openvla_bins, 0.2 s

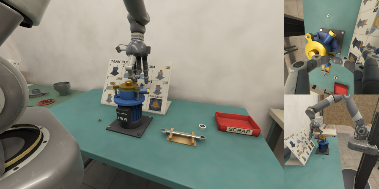R -36 -69 644, -8 99 12, 32 -9 94, 5, tips 0 -17 159, 30 95 176, 0 11 159, -30 96 176. Camera 371, -2 -93 -36

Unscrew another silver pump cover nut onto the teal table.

127 128 128 134 50 120 0 128 128 128 128 128 128 128 128 128 128 128 128
